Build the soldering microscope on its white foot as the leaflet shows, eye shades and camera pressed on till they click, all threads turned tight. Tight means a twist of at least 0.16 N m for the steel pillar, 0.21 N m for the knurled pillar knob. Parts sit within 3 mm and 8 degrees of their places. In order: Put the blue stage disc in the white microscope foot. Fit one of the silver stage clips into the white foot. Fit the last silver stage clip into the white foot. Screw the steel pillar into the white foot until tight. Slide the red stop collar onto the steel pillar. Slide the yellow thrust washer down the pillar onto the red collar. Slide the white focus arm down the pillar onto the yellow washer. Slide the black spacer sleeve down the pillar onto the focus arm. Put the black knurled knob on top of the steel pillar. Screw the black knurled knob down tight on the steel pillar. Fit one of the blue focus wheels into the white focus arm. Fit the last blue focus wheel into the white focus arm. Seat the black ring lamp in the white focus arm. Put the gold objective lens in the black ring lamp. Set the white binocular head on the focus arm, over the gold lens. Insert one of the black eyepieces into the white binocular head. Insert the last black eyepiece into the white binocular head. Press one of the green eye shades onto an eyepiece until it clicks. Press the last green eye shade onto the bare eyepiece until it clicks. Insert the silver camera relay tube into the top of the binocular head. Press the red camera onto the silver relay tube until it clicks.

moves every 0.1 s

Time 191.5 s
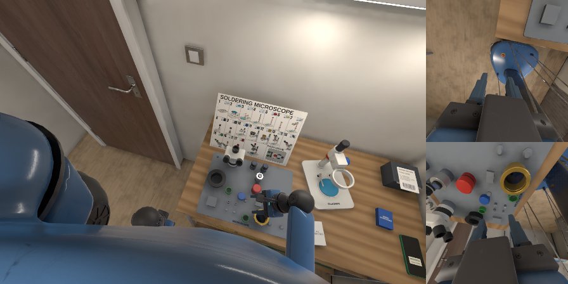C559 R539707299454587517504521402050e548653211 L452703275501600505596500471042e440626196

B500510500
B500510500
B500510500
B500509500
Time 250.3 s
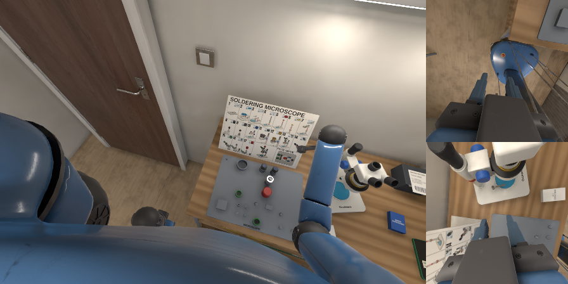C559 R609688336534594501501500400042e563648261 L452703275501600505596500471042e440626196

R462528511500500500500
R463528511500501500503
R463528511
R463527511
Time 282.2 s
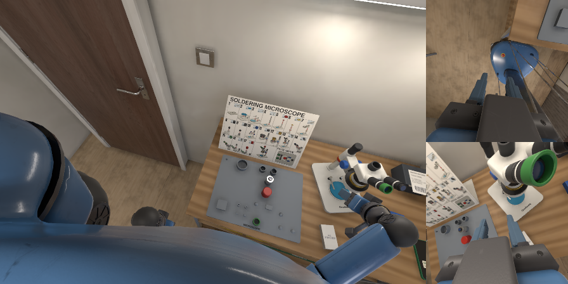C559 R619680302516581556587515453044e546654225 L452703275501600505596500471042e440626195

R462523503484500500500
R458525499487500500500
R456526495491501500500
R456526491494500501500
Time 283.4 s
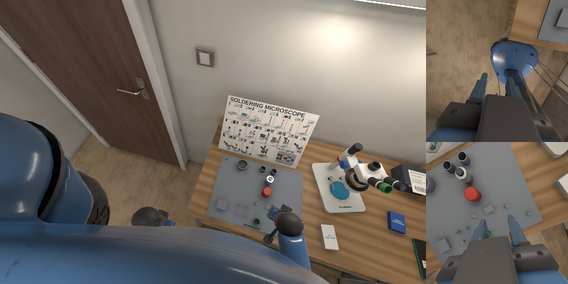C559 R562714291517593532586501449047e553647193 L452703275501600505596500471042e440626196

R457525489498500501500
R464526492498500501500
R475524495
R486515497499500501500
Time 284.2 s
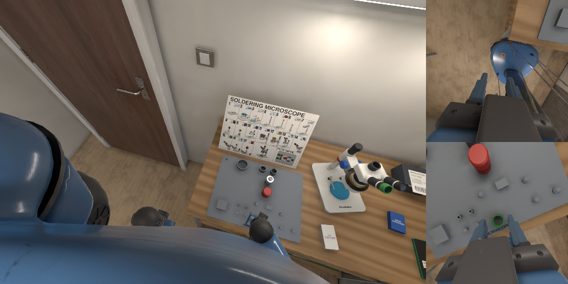C559 R545727287517594530586500449047e566648199 L452703275501600505596500471042e440626196

R500515500
R500516500
R500513500
R500507500
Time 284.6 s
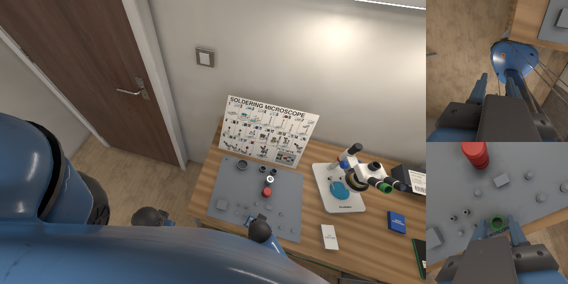C559 R545733286517594530586500449047e565649200 L452703275501600505596500471042e440626195

hold
hold
R500500500500500500475
R500500500
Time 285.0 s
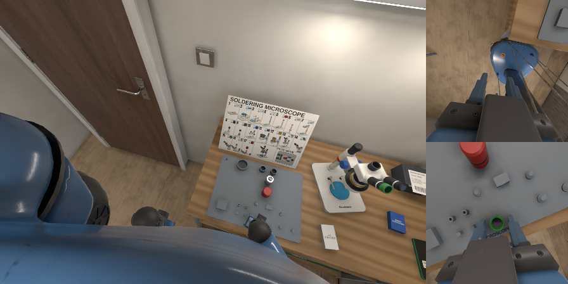C559 R546734287517594530586500449047e565649201 L452703275501600505596500471042e440626196

hold
hold
hold
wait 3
R502484501
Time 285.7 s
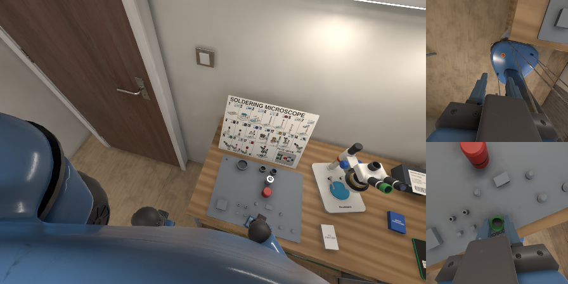C559 R545734287517594530586500449031e565649201 L452703275501600505596500471042e440626196

R506468502501500500500
R517463505503501499500
R529462509504501499500
R535462511505501499500
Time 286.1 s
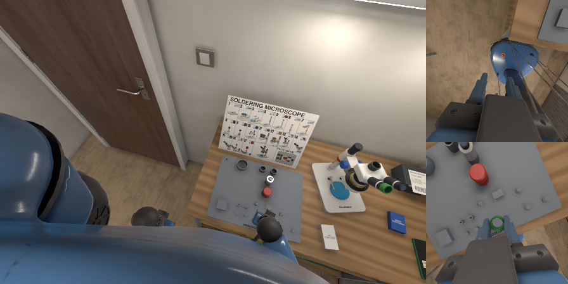C559 R553718289517593533586502449031e561647194 L452703275501600505596500471042e440626196

R537462513507502499500
R538463513507502499500
R539463513506501499500
R539463513506501498500
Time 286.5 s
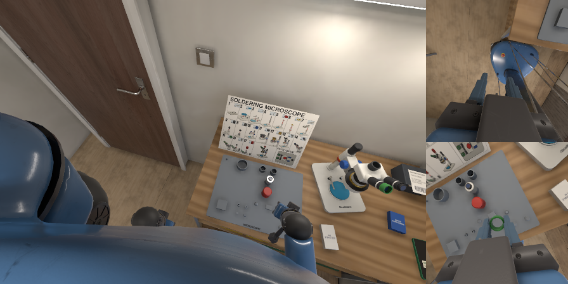C559 R570701295518589541585507448031e546646192 L452703275501600505596500471042e440626196

R538463513506501498500
R538463513506502499500
R538462513506502499500
R538463513506501499500
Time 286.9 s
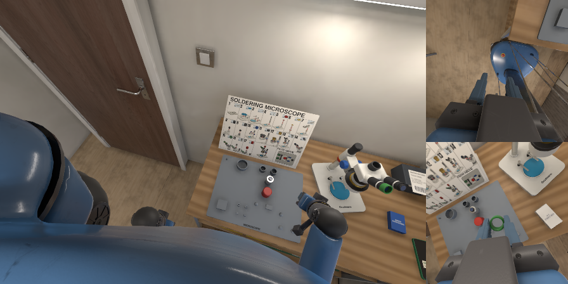C559 R586684301520585549584511447031e538649202 L452703275501600505596500471042e440626196

R538463513506501499500
R538463512506501500500
R538463512506501500500
R538462513506502499500
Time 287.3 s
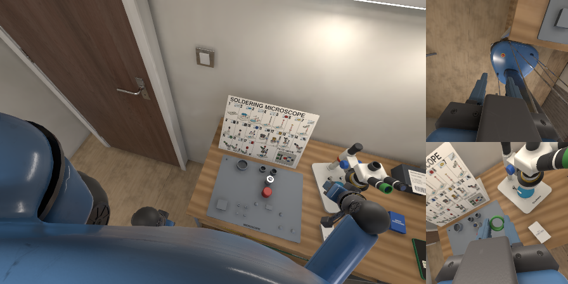C559 R604668306521579557584516447031e542653218 L452703275501600505596500471042e440626195

R538462513506502499500
R539464511507501500500
R541467509508501500500
R545472504509503501500
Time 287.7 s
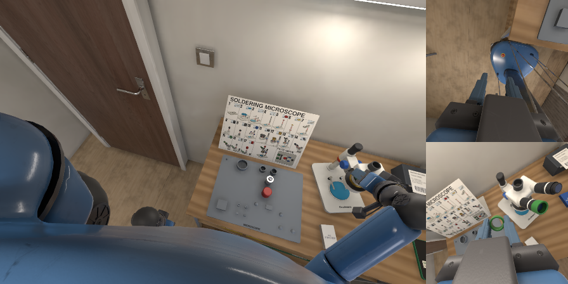C559 R621652311522573565583521448031e556654233 L452703275501600505596500471042e440626195

R548481498511504502500
R548494489513504504500
R546506482513504505500
R543514477513504505500
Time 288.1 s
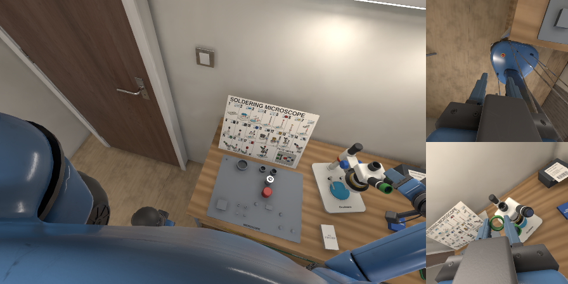C559 R642648307522561576578536449031e566653236 L452703275501600505596500471042e440626195

R538521476513504505500
R530524483511504505500
R522522492508503504500
R512514498
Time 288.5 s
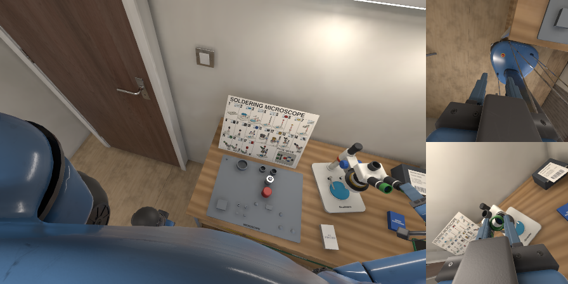C559 R657658300521549585572551452031e569653234 L452703276501600505596500471042e440626196

hold
hold
hold
hold
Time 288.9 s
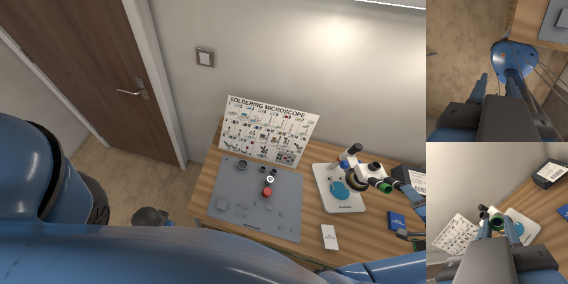C559 R658659300522549584572551452031e570653234 L452703275501600505596500471042e440626195

hold
R500500501
R500501504501500500500
R500502505
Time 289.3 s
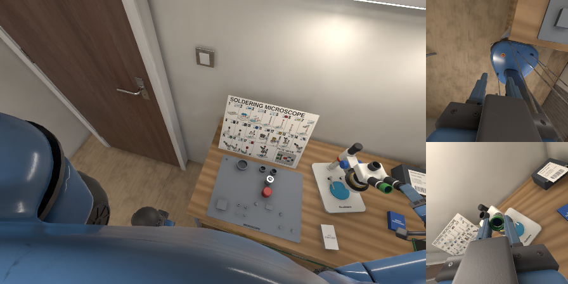C559 R657659301522548585572551452031e570653234 L452703275501600505596500471042e440626196

R499503504
R499504504500499500500
R500504504
R500503504
